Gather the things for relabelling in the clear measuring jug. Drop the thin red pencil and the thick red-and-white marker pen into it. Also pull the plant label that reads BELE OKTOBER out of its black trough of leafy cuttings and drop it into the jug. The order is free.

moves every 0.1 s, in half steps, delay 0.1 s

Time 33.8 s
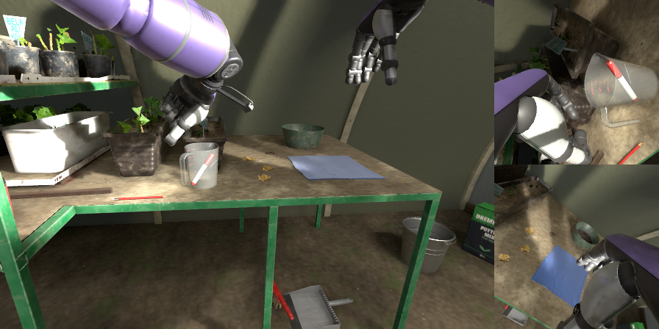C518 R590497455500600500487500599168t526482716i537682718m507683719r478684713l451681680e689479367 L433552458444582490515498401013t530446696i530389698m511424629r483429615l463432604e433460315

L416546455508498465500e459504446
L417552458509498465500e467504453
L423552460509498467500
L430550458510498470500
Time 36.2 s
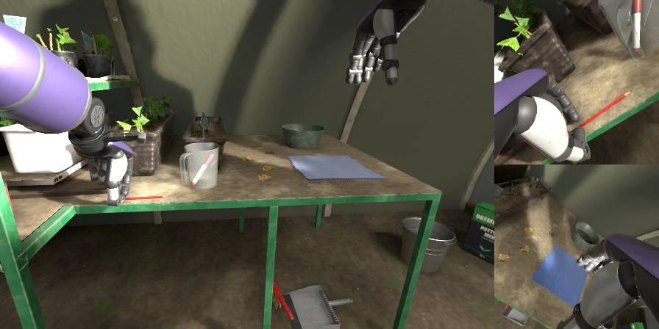C518 R590496455500600500487500599168t526482716i537682718m507683719r478684713l451681680e690479367 L402593440495600503517504402001t530439694i531399697m511424627r483430614l463432602e422468293

Lt499501502i499496503m499499504r500500503l500500503
Lt499505503i498491504m499500504r500500504l500500503
Lt499507503i498489505m500500504l500500503
Lt500497502i499500503m500499502r500500501l500500501
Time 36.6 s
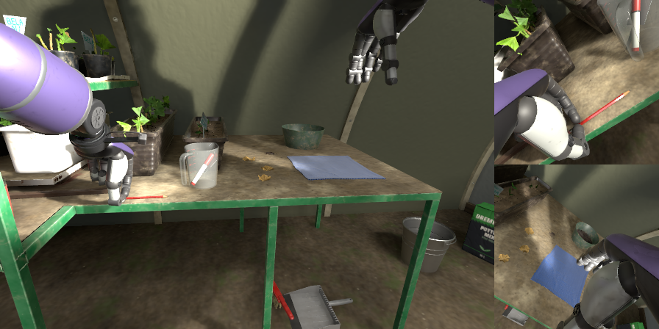C518 R590496455500600500487500599168t526482716i537682718m507683719r478684713l451681680e690479367 L402593440495600503517504402000t530436695i532400696m511425628r483430615l463431603e421468293

Lt500495501
Li500503502
Lt500495500i500504501
Li500504501
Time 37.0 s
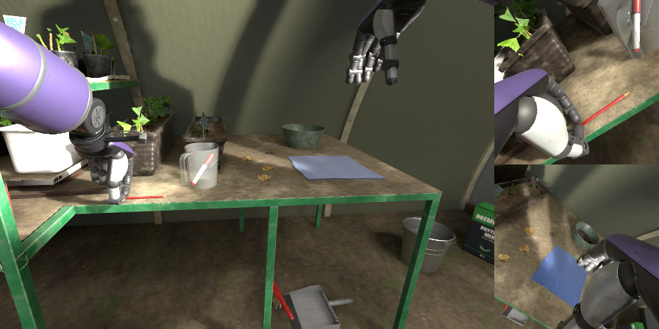C518 R590497455500600500487500599168t526482716i537682718m507683719r478684713l451681680e690479367 L402593440495600503517504402000t530432696i532402697m511424629r483430615l462431604e421468293

Lt500496500i500504501
Li500505500
Lt500500499i500501500
Lt500498498i500503498m500500498r500500498l501500498
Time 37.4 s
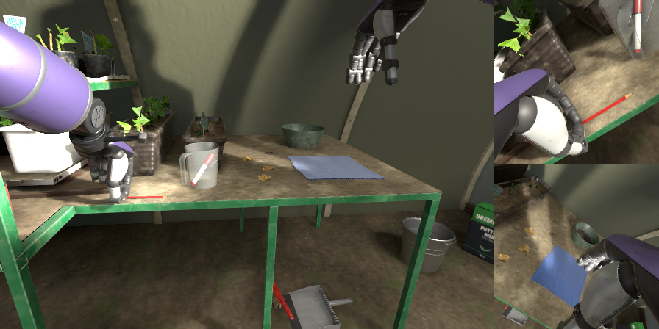C518 R590497455500600500487500599168t526482716i537682718m507683719r478684713l451681680e690479367 L402593440495600503517504402000t530429696i532404698m511424629r483430615l462431604e421468293

Lt500497498m500501494r500500495l501499496
Lr500500495l501499496
L502506488t501495498i501505499m500500494r500500495l501499496
L500504487t501492497i501507498m500500494r500499495l501499496
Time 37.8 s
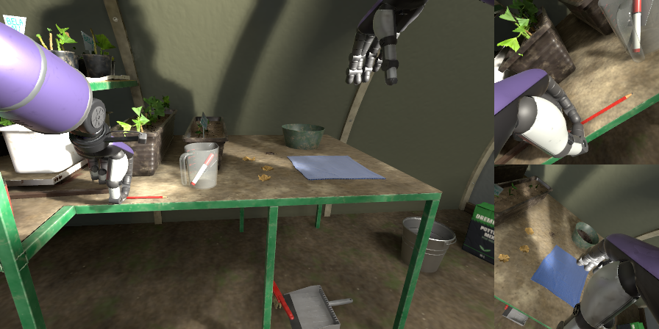C518 R590497455500600500487500599168t526482716i537682718m507683719r478684713l451681680e690479367 L402593440495600503517504402000t529429695i532404697m511425624r483430610l463430600e421468293

L500498487497500501500i501508497m500500494r500499495l501499496
L502492488m500500495r499499495l500499496
L503482492498500499500m500500495r499499495l500499496
L503474497t501492496m500499495r499499495l500499496
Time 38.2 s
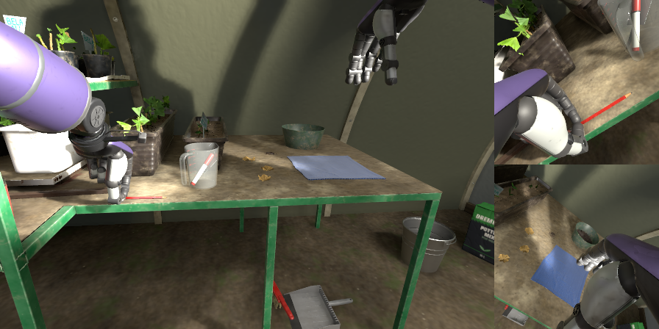C518 R590497455500600500487500599168t526482716i537682718m507683719r478684713l451681680e690479367 L402592439495600502517503402000t530429696i532405697m511425616r483429604l463429594e420467291

L501466496m500499496r500499496l500499496
L502462494m500498497r500498497l500499497
L501466496
L503480497m500498498r499497498l500499499
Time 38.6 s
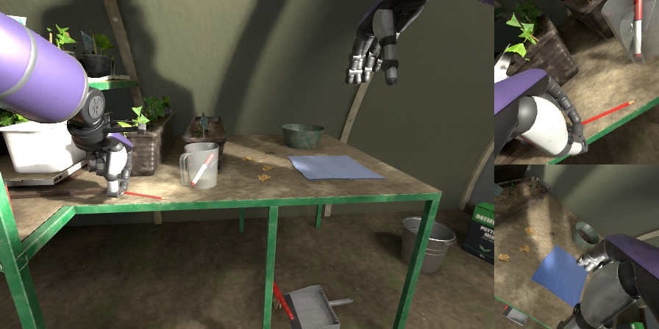C518 R590497455500600500487500599168t526482716i537682718m507683719r478684713l451681680e689479367 L402585439494600502517503402000t529428695i532405697m512423611r483427599l462427590e417463289

hold
hold
hold
L501468503499500504500
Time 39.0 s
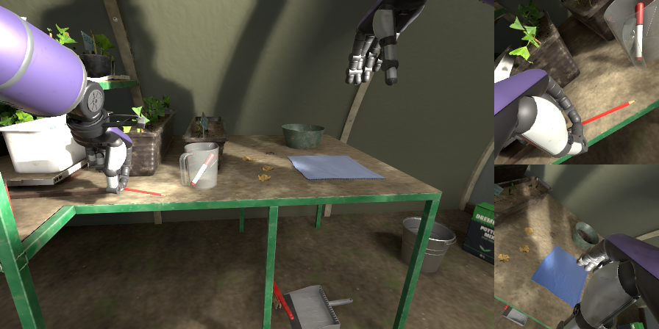C518 R590497455500600500487500599168t526482716i537682718m507683719r478684713l451681680e690479367 L402584439495600502517503402000t529428695i532405697m512421610r482425598l461426589e417463289

L505438510499500508500
L510412520497500514500
L514406528494500519500e516474558
L518402535490502524500
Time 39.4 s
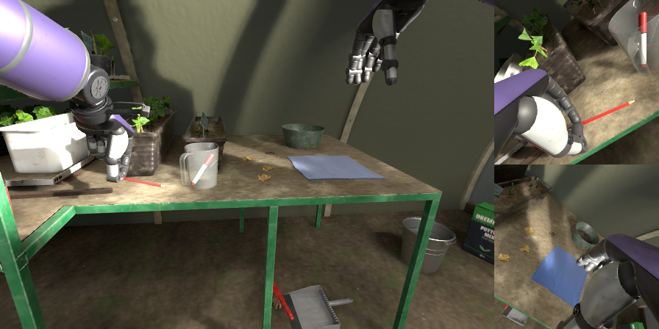C518 R590497455500600500487500599168t526482716i537682718m507683719r478684713l451681680e689479367 L402571442487599501517504402000t529428695i532405697m512421610r482425598l461426589e415457290

L521398539490504524500
L526396536492506523500
L530396531495508522500
L539402530496510520500e531476565
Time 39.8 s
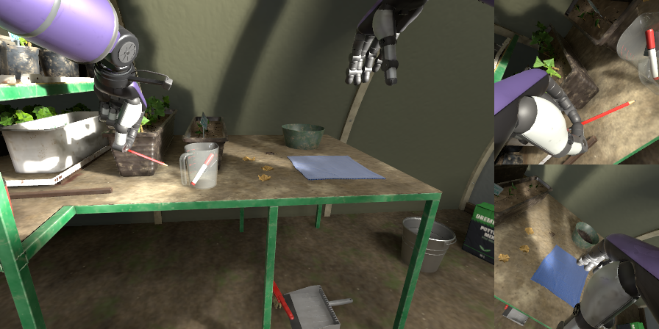C518 R590497455500600500487500599168t526482716i537682718m507683719r478684713l451681680e689479367 L406549450470595497514502401000t529428695i532405697m512421610r482425598l461426589e416451297

L545406530494512519500e534474568
L556412535494512519500e542480575
L568422542494512519500
L583444549492512525500
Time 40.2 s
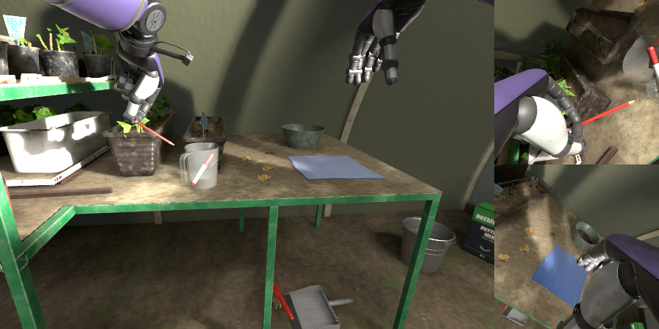C518 R590497455500600500487500599168t526482716i537682718m507683719r478684713l451681680e689479367 L415529458456590498506501400000t529428695i532405697m512421610r482425598l461426589e419445306

L590464553492512529500
L599492552491512533500
L601516544491512535500e611518604
L593540531494512532500e606522592
